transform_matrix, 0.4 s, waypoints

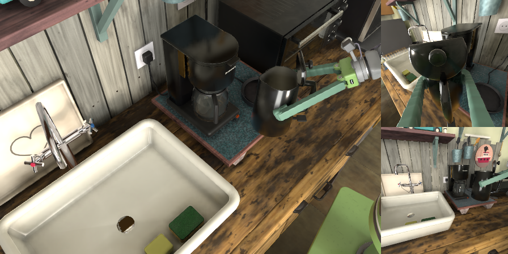R 599 -8 201, 73 46 -50, 53 -85 0, 119. Camera 393 702 966, 37 -49 -79, -81 -58 -2
matrix: 0.425 0.532 0.732 0.599 0.268 -0.847 0.459 -0.008 0.865 0.001 -0.503 0.201; gripper: 0.119

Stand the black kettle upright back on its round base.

matrix: 0.463 0.397 0.793 0.602 0.206 -0.918 0.340 -0.101 0.862 0.006 -0.506 0.200; gripper: 0.110
